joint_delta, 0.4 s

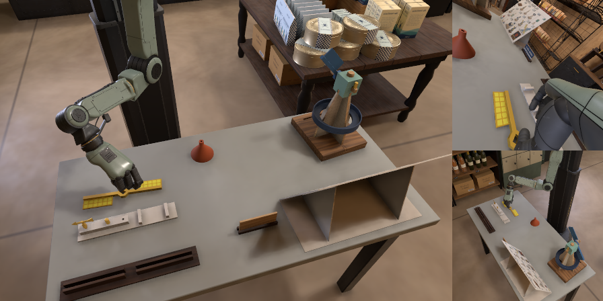R joints 56 0 101 37 -93 -79, 399 -248 62, 3 -2 -100, 89 45 1, 27, tips 22 24 129, 22 88 130, 8 53 90, -13 48 79. Torso joints 714. Camera 1079 -274 876, -58 35 -74, 51 86 0

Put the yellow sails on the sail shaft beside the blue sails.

R534528429500510475500t500500500i500501500m500500500r500500500
